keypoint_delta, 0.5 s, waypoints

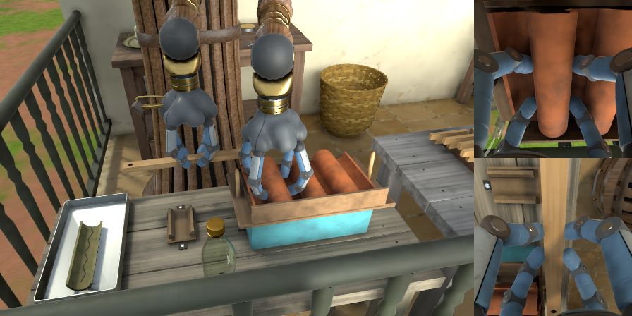R -120 511 682, 1 100 -8, 58 6 81, 35, tips 0 -27 178, 28 2 178, 2 28 177, -25 -2 178. L 70 517 590, 4 100 -8, 58 4 81, 68, tips 0 44 178, 44 -1 178, 0 -44 178, -44 0 178. Camera 655, -2 60 80, 100 3 0

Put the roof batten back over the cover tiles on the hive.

R503501500509500513491498488t501511494i482488491m493486493r514510493 L500500500506501505497500495t500504500i503500501m500496501r496500500
